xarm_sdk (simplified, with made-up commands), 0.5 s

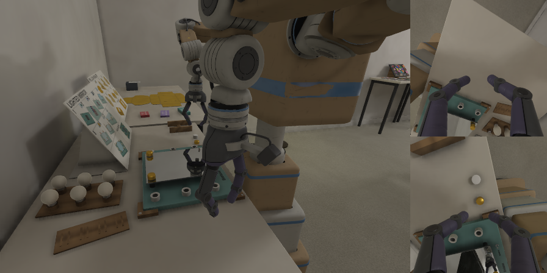R 254 -234 104, 0 0 -100, -98 17 0, 36, tips 0 -27 146, 0 26 146. L 243 382 171, 0 0 -100, 77 64 0, 30, tips 0 24 146, 0 -23 147. Base. Camera 308 679 425, -10 -91 -39, -99 10 1
right.set_servo_cartesian([254.1, -233.6, 104.1, -179.9, -0.1, -100.0])
right.set_gripper_position(241)
right.move_thumb(0.0, -26.6, 146.0)
right.move_index(0.0, 25.7, 146.4)
left.set_servo_cartesian([243.1, 382.0, 170.6, -179.9, -0.1, 129.5])
left.set_gripper_position(204)
left.move_thumb(0.0, 23.9, 146.2)
left.move_index(0.0, -23.0, 146.8)
base.move(0.0, 0.0, 0.0)

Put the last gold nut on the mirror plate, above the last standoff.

right.set_servo_cartesian([251.5, -234.8, 51.7, -179.9, -0.1, -100.0])
right.set_gripper_position(239)
right.move_thumb(0.0, -26.7, 145.9)
right.move_index(0.0, 25.8, 146.4)
left.set_servo_cartesian([243.2, 381.8, 170.6, -179.9, -0.1, 129.5])
left.set_gripper_position(201)
left.move_index(0.0, -22.5, 146.6)
base.move(0.0, -0.1, 0.0)
